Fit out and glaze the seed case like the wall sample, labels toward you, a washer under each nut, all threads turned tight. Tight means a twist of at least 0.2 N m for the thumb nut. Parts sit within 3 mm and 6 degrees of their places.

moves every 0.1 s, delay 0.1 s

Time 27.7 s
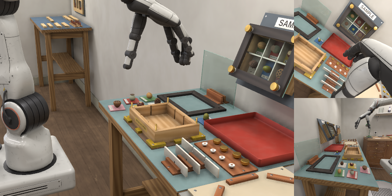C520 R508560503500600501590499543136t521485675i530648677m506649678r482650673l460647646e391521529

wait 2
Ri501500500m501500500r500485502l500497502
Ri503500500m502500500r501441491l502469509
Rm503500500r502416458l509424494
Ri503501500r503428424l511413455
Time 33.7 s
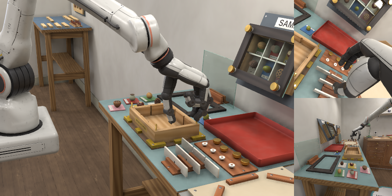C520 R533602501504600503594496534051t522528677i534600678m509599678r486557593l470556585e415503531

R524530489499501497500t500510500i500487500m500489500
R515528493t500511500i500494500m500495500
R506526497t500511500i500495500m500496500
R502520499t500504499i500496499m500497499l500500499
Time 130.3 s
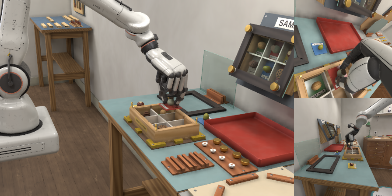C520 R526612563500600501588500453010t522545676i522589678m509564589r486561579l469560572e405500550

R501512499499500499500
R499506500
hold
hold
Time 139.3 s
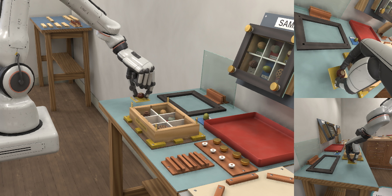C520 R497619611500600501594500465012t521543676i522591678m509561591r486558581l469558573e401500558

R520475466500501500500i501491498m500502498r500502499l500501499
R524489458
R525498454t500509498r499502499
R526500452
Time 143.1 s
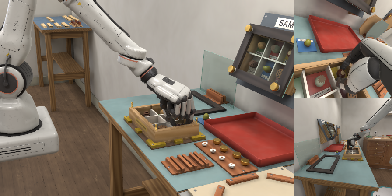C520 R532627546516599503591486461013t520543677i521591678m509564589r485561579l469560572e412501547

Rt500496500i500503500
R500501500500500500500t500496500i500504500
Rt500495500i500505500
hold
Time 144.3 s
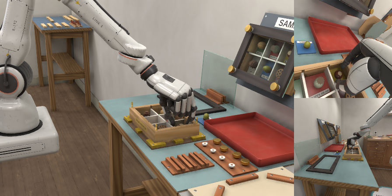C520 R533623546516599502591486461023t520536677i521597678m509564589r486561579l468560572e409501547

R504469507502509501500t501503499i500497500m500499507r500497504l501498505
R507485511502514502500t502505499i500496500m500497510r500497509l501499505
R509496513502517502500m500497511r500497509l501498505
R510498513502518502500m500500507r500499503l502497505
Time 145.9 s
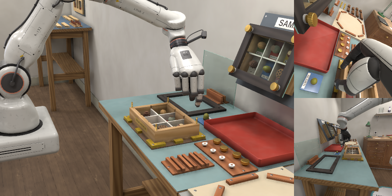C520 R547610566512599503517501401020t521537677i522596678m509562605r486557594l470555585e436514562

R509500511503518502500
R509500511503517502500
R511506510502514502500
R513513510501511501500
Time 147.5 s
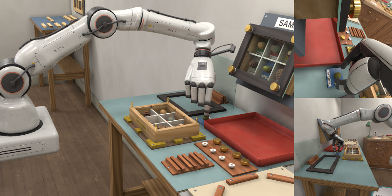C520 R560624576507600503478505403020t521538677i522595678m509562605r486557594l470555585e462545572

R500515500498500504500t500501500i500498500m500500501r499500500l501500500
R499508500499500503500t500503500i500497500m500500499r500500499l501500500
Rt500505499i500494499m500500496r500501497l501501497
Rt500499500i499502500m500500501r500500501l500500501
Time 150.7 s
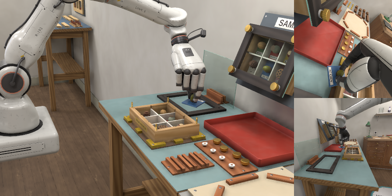C520 R545609570504600505533503406006t522547676i522585677m510564589r485560580l469559572e435513562

R491499496499482500500
R490498496499482500500
R490498496498482500500
R491499496498482500500
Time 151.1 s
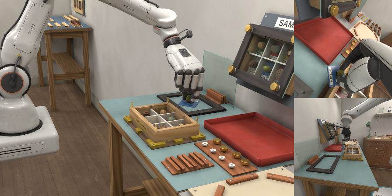C520 R541609568501600503558502419006t522547676i522585677m510564589r485560580l469559572e426507558

R491499496499482500500
R491499496499482500500
R490498496499482500500
R490499496499482500500
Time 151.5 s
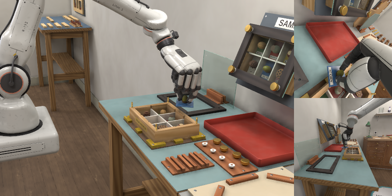C520 R538609567500600501579500439006t522547676i522585677m510564589r485560580l469559572e418504555

R491499496500482500500
R491499496500482500500
R491498496500484500500
R494498497501490500500
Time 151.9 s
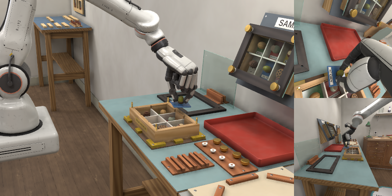C520 R534609565500600499593500463006t522547676i522585677m510564589r485560580l469559572e410501551

hold
hold
hold
R495500498500493500500
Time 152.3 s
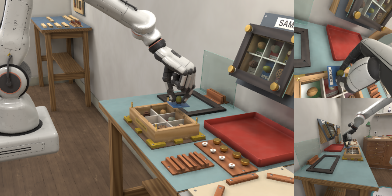C520 R532609565500600499596500472006t522547676i522585677m510564589r485560580l469559572e408501550

R491500497500485500500
R490499495501482500500
R492499495501482500500
R492499496501484500500
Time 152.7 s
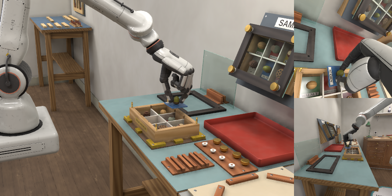C520 R530609564500600499599500490006t522547676i522585677m510564589r485560580l469559572e405500548

R492499497501485500500
R492499496501485500500
R492500496500485500500
R492499496500485500500
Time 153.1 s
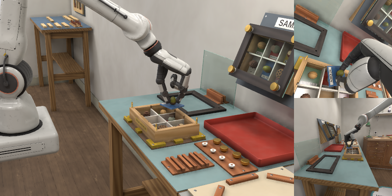C520 R526609562500600499599500514006t522547676i522585677m510564589r485560580l469559572e402499547

R492499496501484500500
R491499496501482501500
R491499496501481501500
R491499496501481500500
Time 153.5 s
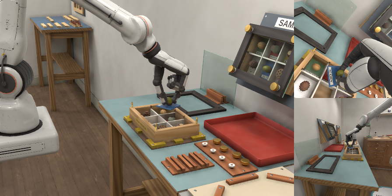C520 R523609561501600499592500538006t522547676i522585677m510564589r485560580l469559572e402499545

R491500496501481500500
R491500496501481501500
R491500496500482501500
R490500496500482501500
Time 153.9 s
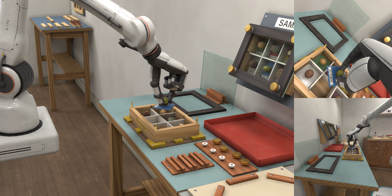C520 R519609559501600500578499563006t522547676i522585677m510564589r485560580l469559572e404500544

R490500496500481501500
R491500495501481501500
R491500496501482501500
R490501496500482501500
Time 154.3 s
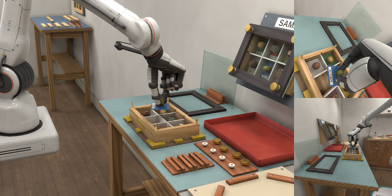C520 R516609558502600500557499582006t522547676i522585677m510564589r485560580l469559572e408501542

R490500496500481501500
R491501495500482502500
R492505496500486502500
R494511498500489501500
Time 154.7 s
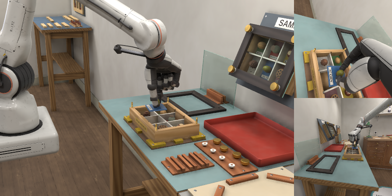C520 R512609556502600501532499595006t522547676i522585677m510564589r485560580l469559572e413502541

R496515499499494501500
R498516500
R499510500500500501500
hold
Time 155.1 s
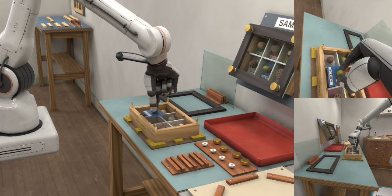C520 R510615556501600500522500598006t522547676i522585677m510564589r485560580l469559572e418503540

hold
hold
R500500500501498500500
R501502500502496501500
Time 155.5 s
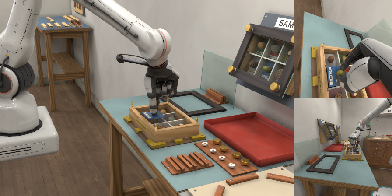C520 R510616556500600500522499598006t522547676i522585677m510564589r485560580l469559572e419504540

R501504500
R500506500
R498507500
R497507499
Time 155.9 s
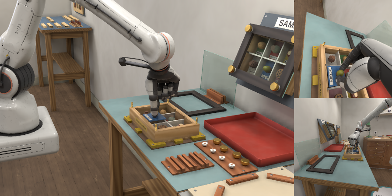C520 R511618556499600502518498598006t522547676i522585677m510564589r485560580l469559572e422505539

R498508499
R499510500
R499511500
R499512500
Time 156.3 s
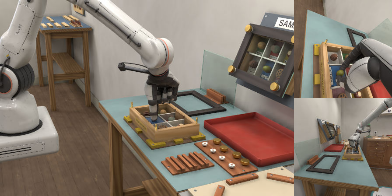C520 R510623556499600502519498598006t522547676i522585677m510564589r485560580l469559572e423506538

R500511500
R499509500
R499505500
hold
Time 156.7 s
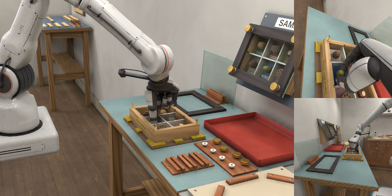C520 R510627555499600502519498598006t522547676i522585677m510564589r485560580l469559572e426507538

hold
Rt500506499i501495499
Rt500502500i500498500
Rt500499500i500501500
Rt500499500i500501500
Rt500498500i500502500
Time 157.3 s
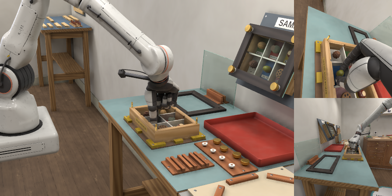C520 R510627555499600502519498598008t521546676i522586677m510564589r485560580l469559572e426507538

Rt500498500
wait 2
Rt500498500
Rt500497500i499501499r501500500l499500500
R499499499
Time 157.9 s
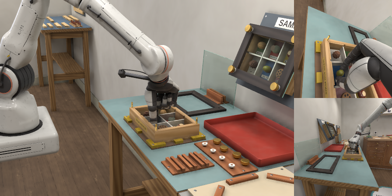C520 R510627556499600502519498598008t522546675i522587677m510564589r485560580l469559572e426507538

R499493499
R499486500
R500477500m500500501r500500501l500500501
R500471500t500499501i500501501m500501505r500498506l501498505
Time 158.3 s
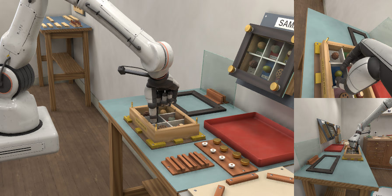C520 R510624555499600502519498598011t522543676i522588677m510564589r486560580l468559572e424506538

R499470500t500499501i500502501m499500507r499498505l503496506
R499472500t500499501i500502501m499498511r500496506l501498505
R499478500t500499500r500499507l502497505
R500486500t500499500i499501500m500501505
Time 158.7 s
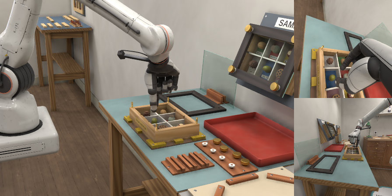C520 R510611555500600502519498598013t521542677i522591678m509562599r486557587l469556578e419504539

R500494500m500500503r499501505l501499504
Rm500500503
R499499500m500500503r500500502
Rm500500503l500501502
Rr500500501
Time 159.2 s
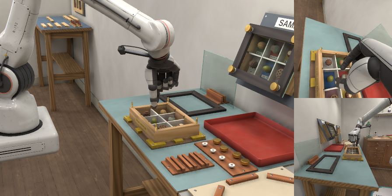C520 R510608555499600502519498598014t521542676i521592678m509562604r486557593l470555583e418503540

Rt500494502i500508503m499499507
Rt499477504i502526504m498503528
Rt500459502i507542502m497532559
Rt500453497i506541497m498577563
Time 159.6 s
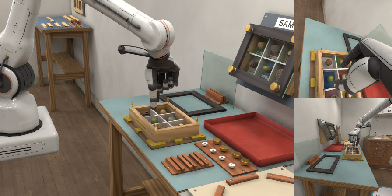C520 R510608555499600502519498598037t521527680i522610682m508561624r486557594l469555584e418503540

Rt501465495i508529495m500574541
Ri507516496m503553513
Rm503523500
hold
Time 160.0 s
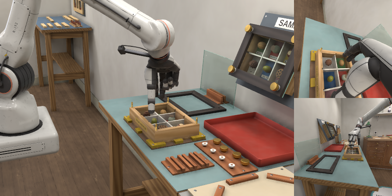C520 R510608555499600502519498598136t521485676i532648677m508642678r486557594l469555584e418503540

Rt500499500
Rm500501500
Rt500507501i500497501m500496500
R500498500500503500500t500513501i500491501m500490500
